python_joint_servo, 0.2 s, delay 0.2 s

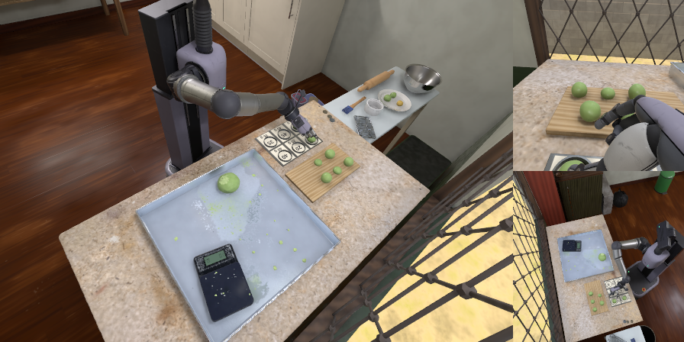R joints 114 21 62 109 43 63 -18, 561 71 78, 44 57 -70, 79 -61 0, 32, tips 12 8 105, 12 70 105, 6 36 62, -8 34 55. Torso joints 597. Base. Camera 701 -772 863, -24 54 -81, 85 52 10
arm.servo_j([1.983, 0.366, 1.076, 1.902, 0.755, 1.105, -0.307])
arm.gripper.move(0.032)
arm.move_thumb(0.012, 0.008, 0.105)
arm.move_index(0.012, 0.070, 0.105)
arm.move_middle(0.006, 0.036, 0.062)
arm.move_ring(-0.008, 0.034, 0.055)
torso.move(0.597)
base.move(0.000, 0.000, 0.000)

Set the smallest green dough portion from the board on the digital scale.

arm.servo_j([2.026, 0.565, 1.021, 1.927, 0.751, 1.107, -0.341])
arm.move_thumb(0.012, 0.008, 0.104)
arm.move_index(0.013, 0.070, 0.105)
arm.move_middle(0.006, 0.037, 0.062)
